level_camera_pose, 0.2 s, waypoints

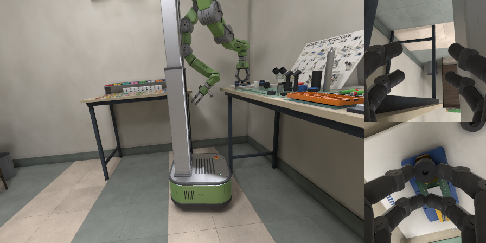R 474 72 1385, -1 100 0, 97 1 -25, 20, tips 18 -18 146, 18 18 146, -18 7 142, -18 -7 142. L 89 210 1411, -66 74 14, -20 0 -98, 49, tips 18 33 147, 18 -33 146, -18 -33 146, -18 33 146. Base. Camera 943, -2 26 97, 100 8 0
R619518596499600500597501475020t500500500i500500500m500500500r500500500 L522553603434574514480500402049t500500500i500500500m500500500r500500500 B500500500

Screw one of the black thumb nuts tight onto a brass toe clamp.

R616518599500600501541501409006t500507498i500490497m500502501r500498501 L522553603435574514480500402050i500499500m500499500r500499500
